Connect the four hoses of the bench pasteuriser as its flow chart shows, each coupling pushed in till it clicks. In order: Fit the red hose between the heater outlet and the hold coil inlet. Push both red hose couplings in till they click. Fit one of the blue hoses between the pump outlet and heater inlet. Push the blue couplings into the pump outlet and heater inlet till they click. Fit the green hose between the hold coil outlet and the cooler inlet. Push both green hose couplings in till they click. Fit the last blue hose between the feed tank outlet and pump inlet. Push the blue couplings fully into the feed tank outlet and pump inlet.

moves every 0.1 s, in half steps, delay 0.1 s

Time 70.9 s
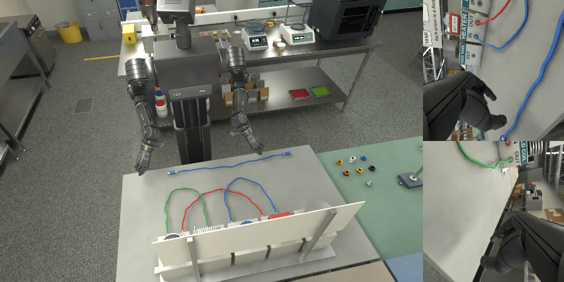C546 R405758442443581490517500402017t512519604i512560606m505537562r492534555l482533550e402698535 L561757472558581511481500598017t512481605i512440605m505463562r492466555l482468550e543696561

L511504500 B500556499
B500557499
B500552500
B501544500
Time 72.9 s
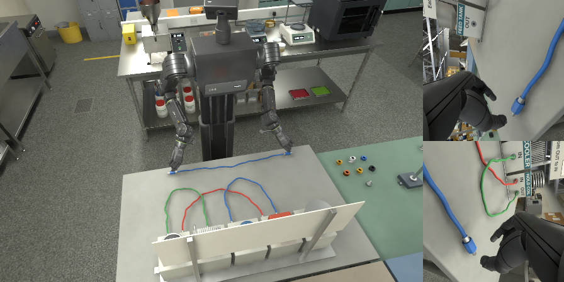C546 R442764449442581489518500402017t512519604i512560606m505537562r492534555l482533550e432700538 L598764478558581511482500598017t512481605i512440605m505463562r492466555l482468550e574699565

R503550501e510514489 L500548500
R500530500 L500528500
R500514500
L500504500
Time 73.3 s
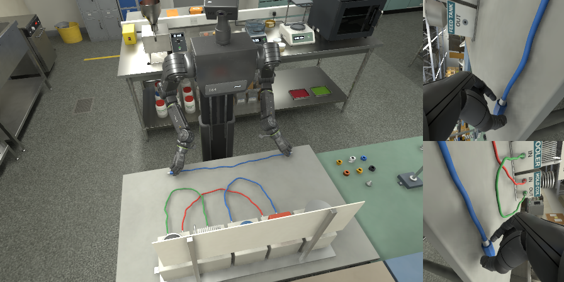C546 R442772449442581489519500402017t512519604i512560606m505537562r492534555l482533550e434702537 L598772479558581511482500598017t512481605i512440605m505463562r492466555l482468550e573700563

hold
hold
Rt500504501i500494500 Lt500494500i500504501
hold
Rt500505500i500493500 Lt500494500i500505500
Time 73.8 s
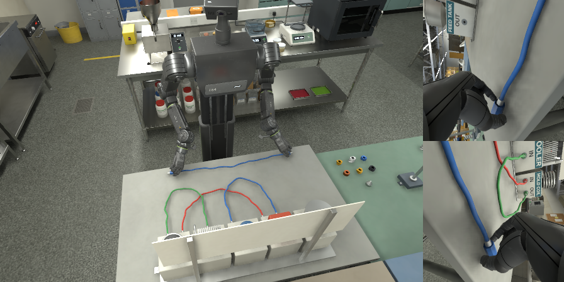C546 R442772449442581489519500402013t513521605i512556606m505537562r492534555l482533550e434702537 L598772479558581510482500598012t512477605i512442606m505463562r492466555l482468550e573700563

Rt500506500i501493500 Lt500495500i500507500
R500500500t500506500i501493500 Lt500495500i500507500
Rt500503500 Lt500495500i501506500
Rt501509497i502489496 Lt501494498i501507498
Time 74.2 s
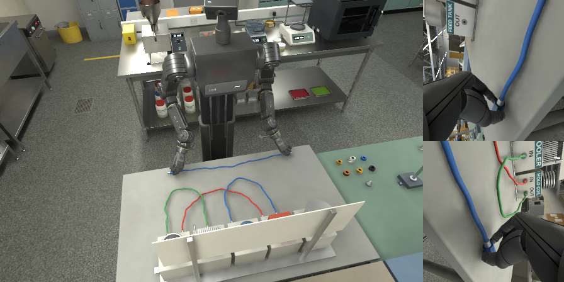C546 R442772449442581489519500402007t513525605i513552607m505537562r492534555l482533550e434702537 L598772479558581510482500598006t512474605i513447606m505463562r492466555l482468550e573700563

Rt502518493i503480491m500500497r500500498l500500498 Lt502485494i503515494m500501498r500500498l501499499
Rt503526489i505475487l501500498 Lt503476489i505523489m500500497l501500498
Ri505477489r500500497 Lt503474489i505524489r500500497l501500498
Rt503527489i505476489m500500497l501500498 Lm500500497l500500498
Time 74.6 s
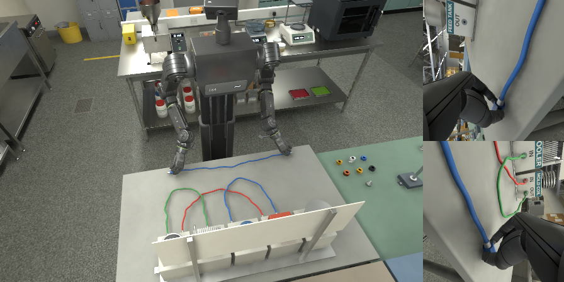C546 R442772449442581489519500402005t513525605i513549605m505537559r492534553l482533548e434702537 L598772479558581511482500598004t513473604i513448605m506463559r492466553l483467548e573700563

Rr500500498 Li505524489r500500498l500500498
Rm500500497r500500498l500500498 Lm500500497r500500498l500500498
Lr500500498
Rt503526489i505475488m500500498r500500498l500500498 Lm500500497r500500498l501499498
hold
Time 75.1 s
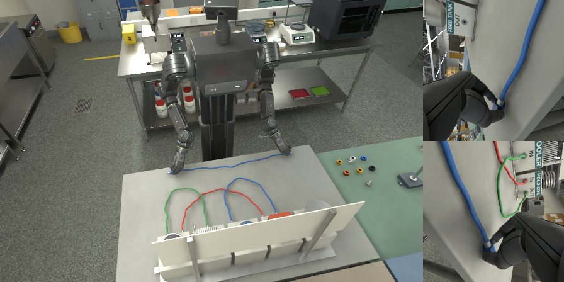C546 R442772449442581489519500402005t513526604i513550606m506537555r492534550l482533545e434702537 L598772479558581510482500598004t513473604i513449605m506463555r492466550l483467545e573700563

R499496498500498500500m500500498r499500498l500501498 L499496498m500500498r500500498l500499498
R502480495500490496500 L500482496500508504500
R506456489502480490500 L500462491500518509500
R515424478504464485500m500501498r500501499l500501499 L501434482500532515500m500499499r499499499l500499499
R525402467508450479500 L501416471500542520500
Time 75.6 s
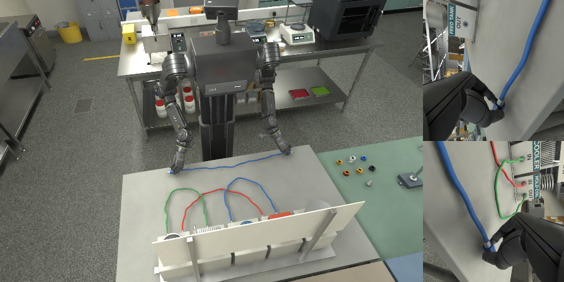C546 R443768448446583486525500403005t513526604i513550606m506537554r491534548l482534543e426698536 L598768478556583507488500599004t513473604i513449605m506463554r492466548l482466543e579697565

R537404451510442478500 L496412456503550521500
R550422439513438479500e359452376 L493422440506554519500
R561440421516436482500e379464339 L490438423514556516500r500499499
R571452408518434486500r500501499 L492450412516556512500
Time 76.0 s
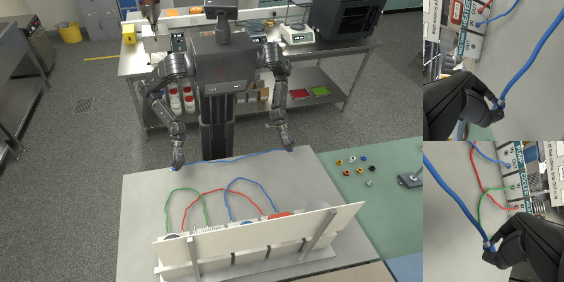C546 R450753440462589476555501416006t512526604i513550606m506538552r492535548l482535543e404691519 L597755470547588494515498599004t513473604i513449605m506462553r491465548l482465543e605687559

R576456399519434488500 L492460403520556511500
R577458396517434488500 L493464398520554511500
R581460401516434486500 L495464398520554511500
R587464405514436487500 L497464399520554511500
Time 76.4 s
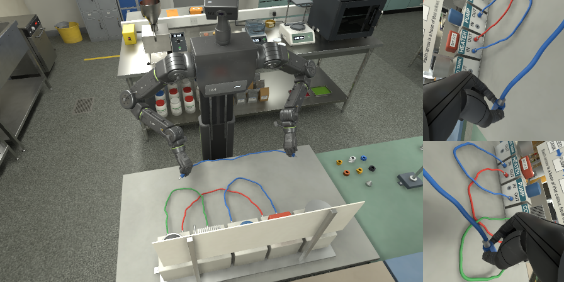C546 R463746424478594474582503443006t512526604i513550606m506538552r492535547l482535543e396687488 L595748454538592491546490588004t513473604i513449605m506462553r491465547l482465543e625679537

R601468412510442489500 L499466402519554509500
R618472420503448492500 L497468403517554510500
R633480431498454495500 L489472396510556507500
R645486441494458496500 L483476385499556503500
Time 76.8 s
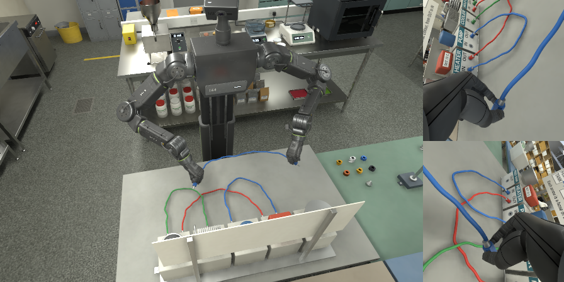C546 R481742409491596474596502472006t512526604i513550606m506538552r492535547l482535543e405692468 L594743437531595491571484569004t513473604i513449605m506462553r491465547l482465543e630678518

R650490448493460499500 L477480381493558499500
R651494451491460500500 L475488384488558499500
R648502453488460499500 L475504393485556496500
R640518452484460498500 L480526404481552495500
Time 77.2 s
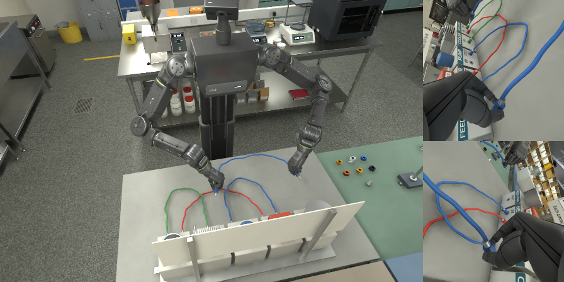C546 R505741400498595469600501495006t512526604i513550606m506538552r492535547l482535543e425699453 L591741417526594478589485542004t512473604i513449605m506462553r491465547l482465543e625685502

R617554453475466498500 L487560421473542492500
R589586454465474496500 L492586436466532491500
R558598464463482495500 L496592456466522491500
R534586474467486495500t505525489r500501500 L499580472472516490500
